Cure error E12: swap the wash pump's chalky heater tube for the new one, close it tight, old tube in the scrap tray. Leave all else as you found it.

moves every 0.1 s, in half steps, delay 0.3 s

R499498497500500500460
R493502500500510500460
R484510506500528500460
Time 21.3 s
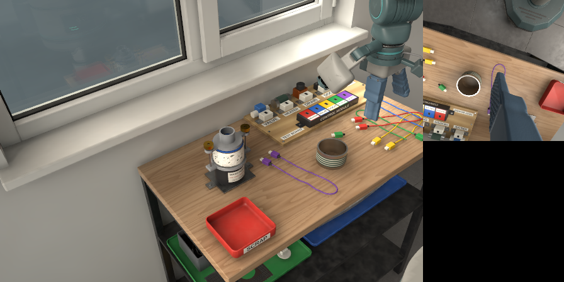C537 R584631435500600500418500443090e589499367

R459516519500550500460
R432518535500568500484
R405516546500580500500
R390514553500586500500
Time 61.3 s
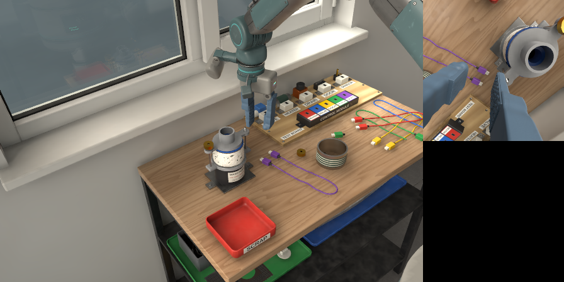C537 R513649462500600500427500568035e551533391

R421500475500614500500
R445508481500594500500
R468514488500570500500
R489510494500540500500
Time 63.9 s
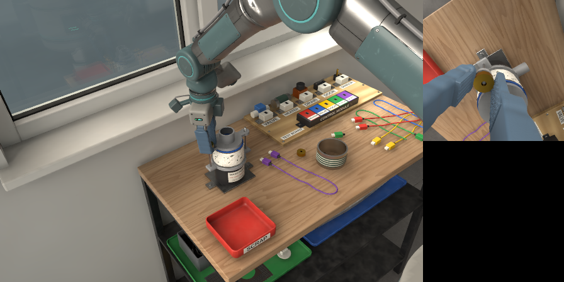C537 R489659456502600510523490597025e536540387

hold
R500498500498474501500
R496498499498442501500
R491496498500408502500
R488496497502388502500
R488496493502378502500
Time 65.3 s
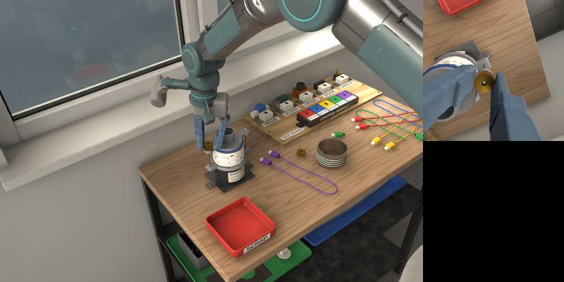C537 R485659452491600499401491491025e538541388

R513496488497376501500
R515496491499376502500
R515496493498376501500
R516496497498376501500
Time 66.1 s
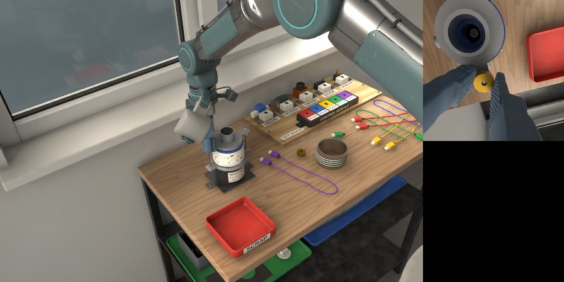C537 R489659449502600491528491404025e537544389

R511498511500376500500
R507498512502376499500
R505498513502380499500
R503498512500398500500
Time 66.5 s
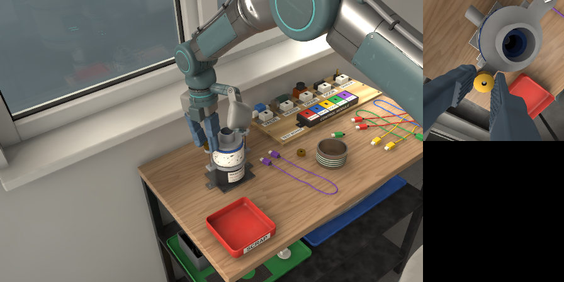C537 R492659451508600496592491461025e536544389

R500498508502422500510
R501498504502458500506
hold
R502498501500498500500
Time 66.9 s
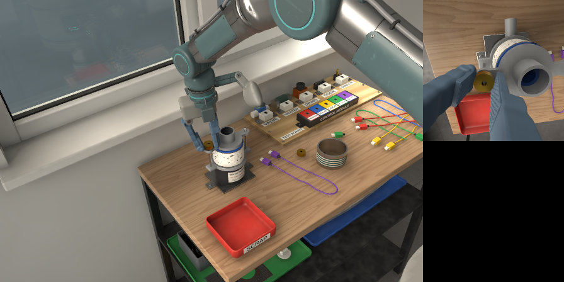C537 R492658453509600503594491532025e536543388

R501496498500504500500
R504496495500526500500
R507496492500556500500
R507498488500586500500
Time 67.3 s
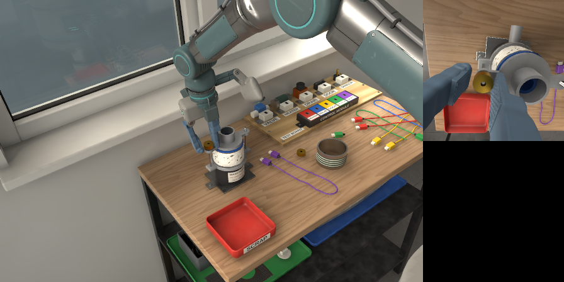C537 R492659454509600503592490537031e536543388

R502498484500608500500
R498498482500620502500
R494496483500622502500
R492496484500622500500
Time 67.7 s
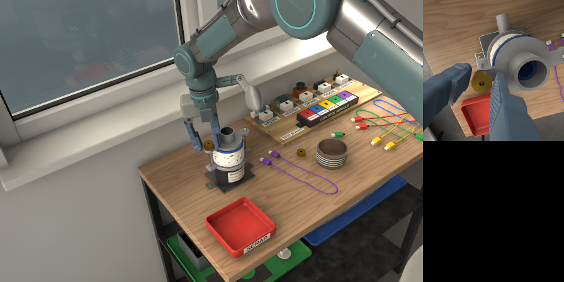C537 R492659452509600499598491484031e536543388

R489498486500622500500
R486498491503622503500
R487498495510622503500
R486496498512620501500
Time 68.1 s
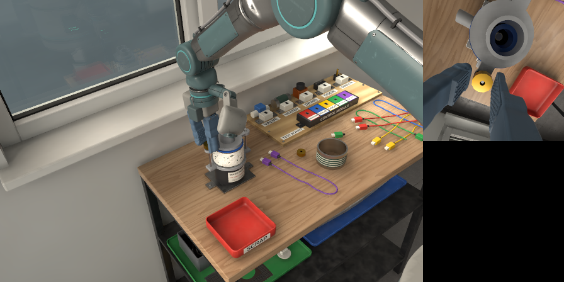C537 R491659449505600493551492414031e536543389

R486498499510620499500
R487496506506622499500
R488498508504622499500
R492498510502622499500
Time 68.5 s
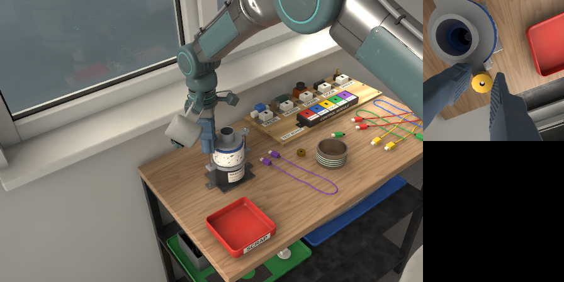C537 R487659449500600499468499405031e536541387

R494498511500622500500
R498498513499622502500
R500496515501620503500
R504496515503620507500
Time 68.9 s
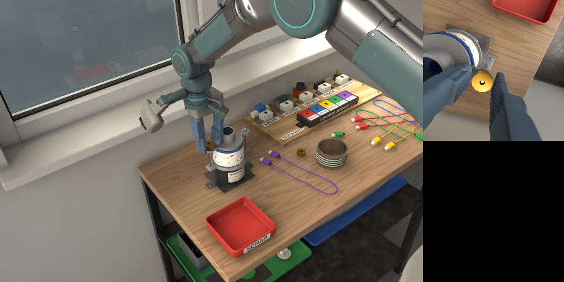C537 R485659451500600500407500463031e535543387

R505496514505622510500
R510498512504622507500
R510498510504622502500
R514498506503620500500
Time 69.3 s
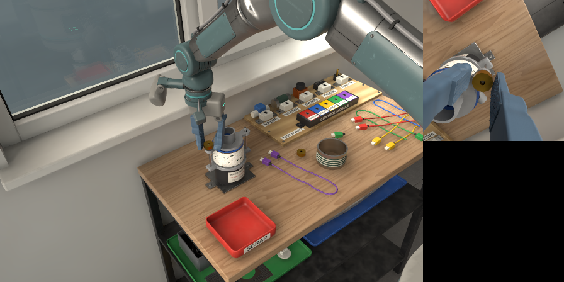C537 R485659454496600502412496547031e537543388

R515498503501618498500
R514498502500600500500
R512498500500576500500
R508496496500542500500
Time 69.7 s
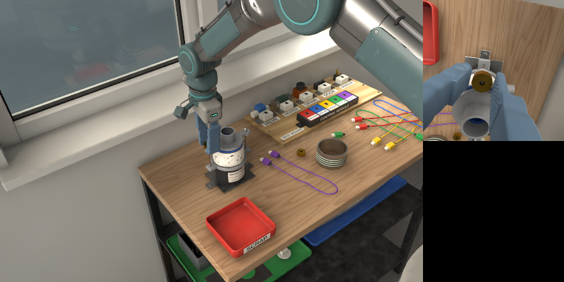C537 R488659456498600506478494597031e537542388

R503496494500516498469
hold
hold
hold
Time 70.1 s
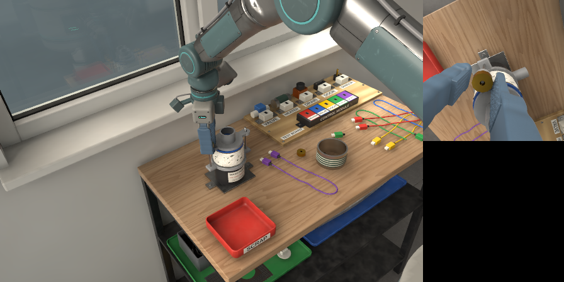C537 R489659456500600506514494599031e537542388

hold
hold
hold
hold
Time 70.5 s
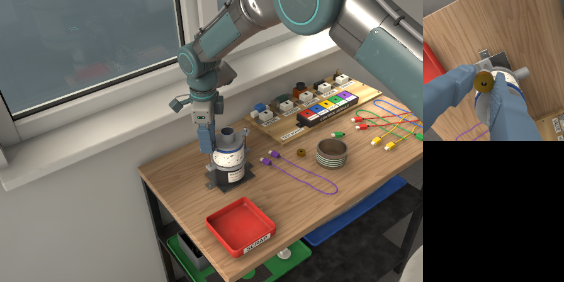C537 R489659456501600506513494599025e537542388

R498498498500474500500
R496498499500442502500
R492498497500412502500
R490498496500392500500
R489498492500380500500
R491498490499378502500
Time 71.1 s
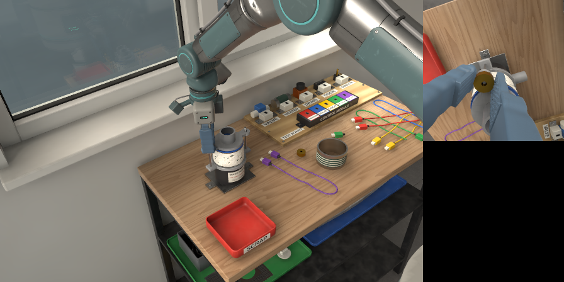C537 R488659456499600506487494599025e537541388

R494496488499378502500
R495496486500378503500
R498496485499378503500
R501496485501378502500
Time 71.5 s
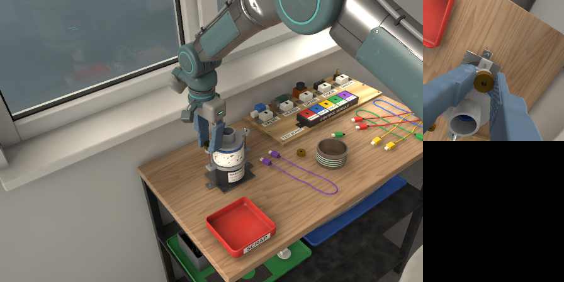C537 R486659454495600504418494557025e537542388

R505496485500378502500
R508496485500378502500
R511496487497380501500
R513496489497380501500
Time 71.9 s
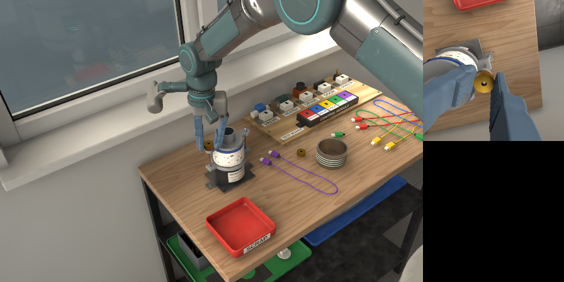C537 R485659452494600499404494474025e537542388

R514496491499378501500
R515498494498378501500
R516498498498378501500
R516498499500378500500
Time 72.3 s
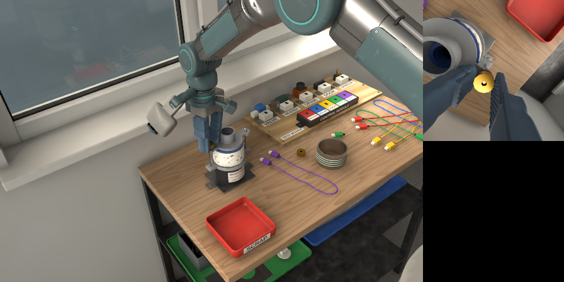C537 R487659450497600495457494410025e537542388

R516498503500378500500
R515498506500378500500
R511498508500378500500
R509498511501380498500
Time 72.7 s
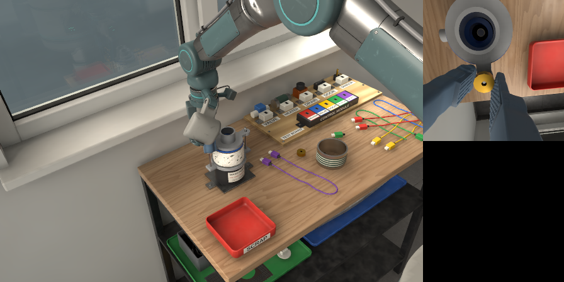C537 R490659449502600495541494409025e537542388

R507498512502380499500
R504498514503382501500
R502498510502400500500
R500498508502424500510
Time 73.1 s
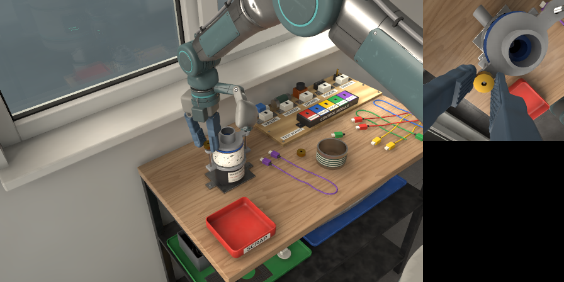C537 R492658451506600498596494472025e537543388

R501498504500458500506
R502498501500484500500
hold
hold
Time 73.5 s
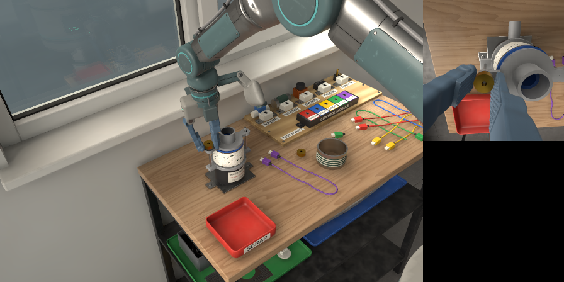C537 R492658454506600502593494536025e537542388

hold
hold
hold
R503496499502504501500
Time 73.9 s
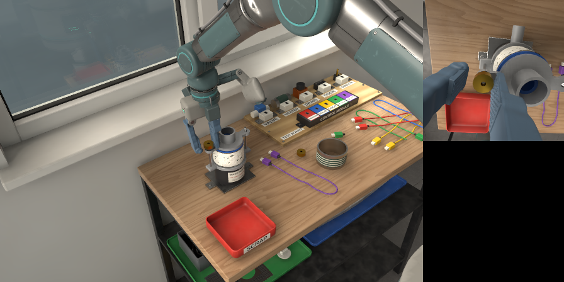C537 R492659454506600502592494538035e537542388

R504496495500526500500
R507496492500554500500
R505498489500586500500
R503498484500608500500
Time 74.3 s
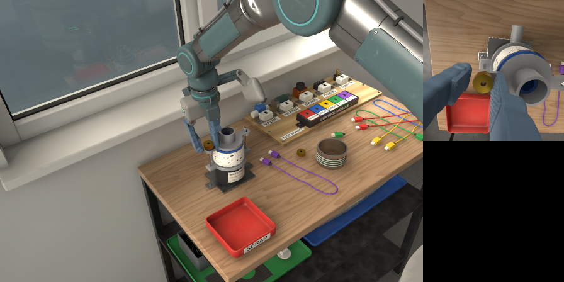C537 R492658454506600502595494532031e537542388

R498498482500620500500
R494498483500622500500
R492496486500622500500
R489496488501622502500
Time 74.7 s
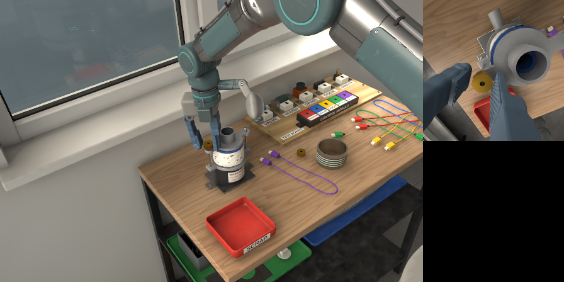C537 R492659451505600498593494463031e537542388

R488498492503622503500
R488498493505622503500
R486496498506620500500
R486496501506620498500
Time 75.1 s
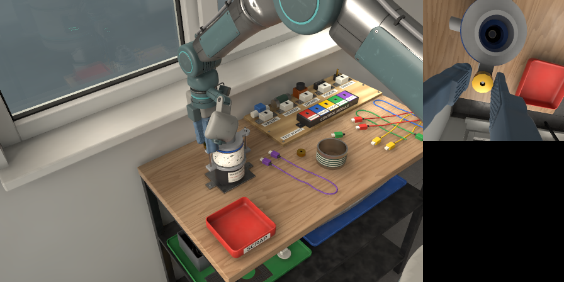C537 R490659449502600496531496405031e537541388

R487498506504622499500
R490498508502622499500
R492498510500622500500
R494498511501622501500
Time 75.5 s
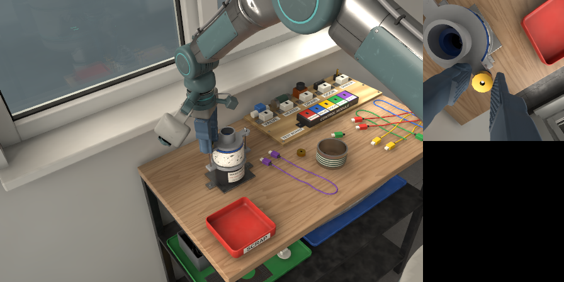C537 R487659449500600500448500414031e536541387

R497498512502622501500
R499496514502620501500
R504498515500620502500
R507498514502622504500
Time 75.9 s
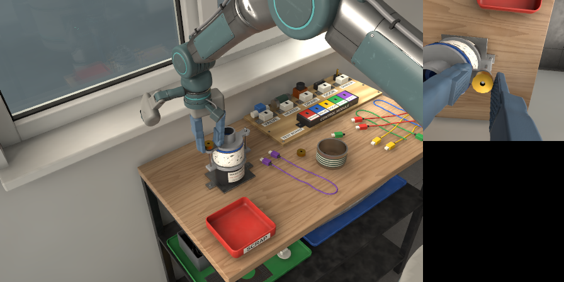C537 R485659452500600500401500484031e535543388

R510496512503622503500
R511496508504622503500
R514496507501622502500
R516498505500618500500
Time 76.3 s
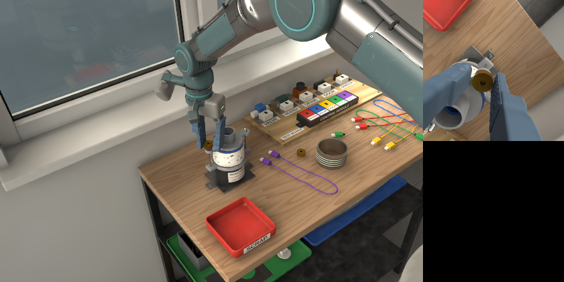C537 R486659455498600501424498565031e536544389

R514498502499600497500
R510498500498574498500
R506498496500542498500
R504498494500516500469
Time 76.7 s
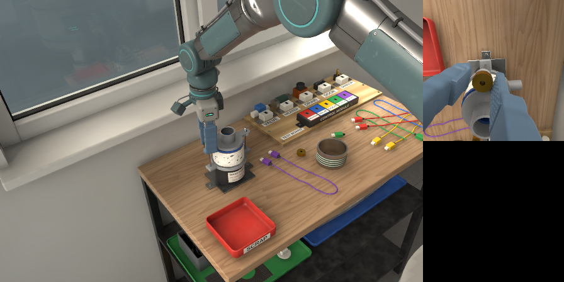C537 R488659456499600503495497600031e537543389

hold
R502496498
hold
hold
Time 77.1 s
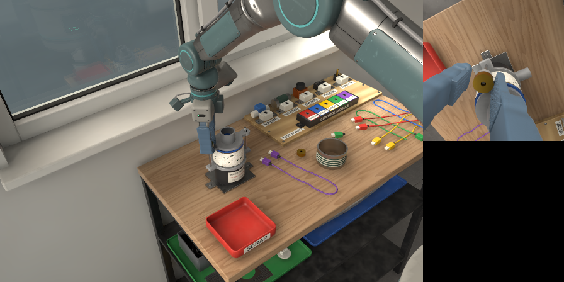C537 R489659456500600503514498599029e537543389

hold
hold
hold
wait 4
R500496500500474500500
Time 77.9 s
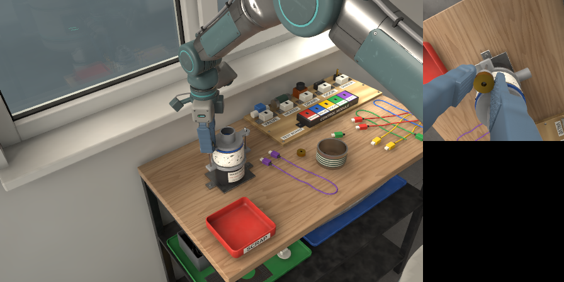C537 R489659456500600503513497599025e537543389

R496496499500444500500
R494496499500412500500
R492494496500390502500
R491494492500380502500
R493494491499378502500
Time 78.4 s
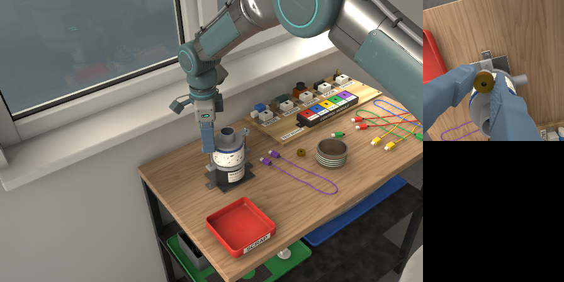C537 R488659456499600503479497598025e537543389

R494494488499378502500
R496494487501378501500
R499494487501378502500
R502494485499378503500
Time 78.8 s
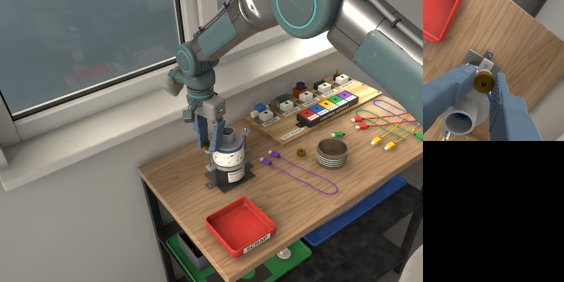C537 R486659454498600501412497548025e536543388

R507494485498378502500
R508494487498378502500
R510496489499378502500
R514496490499378502500
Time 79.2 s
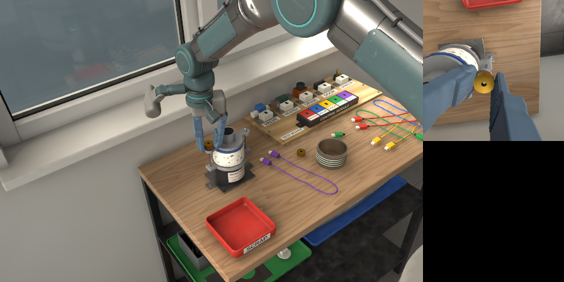C537 R485659451497600499407497464025e536542388

R516496493500378500500
R516496495500378500500
R516496498500378500500
R516496502500378500500
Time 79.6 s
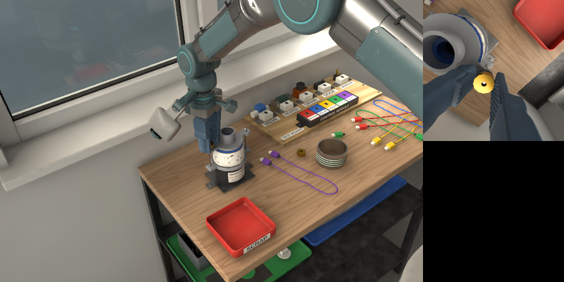C537 R487659449498600498467498406025e537541387

R516496505500380500500
R515496507500380500500
R513496510501378498500
R511496512503378500500
